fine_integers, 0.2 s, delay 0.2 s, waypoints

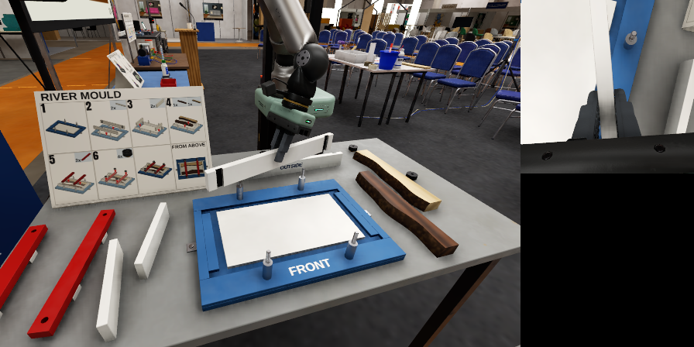R 568 -233 148, 11 -34 -93, -95 -32 1, 15. Base. Camera 1079 -430 437, -81 25 -53, 28 96 3
56806,-23251,14829,23541,-16795,4301,1470,0,0,0

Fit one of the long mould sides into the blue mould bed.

58671,-24097,10552,20241,-20111,3728,46,0,1,0
